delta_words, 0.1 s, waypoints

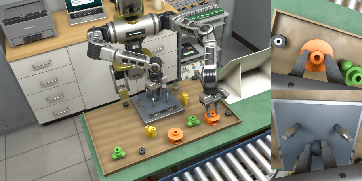R 22 973 1040, 0 100 0, -80 0 -60, 21. L 291 1005 926, 11 97 -22, -90 0 -43, 37. Base. Camera 1065, -6 66 75, 100 9 0

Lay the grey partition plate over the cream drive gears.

R right 0 tipaway 0 open 10 L right 0 close 21 B500500500
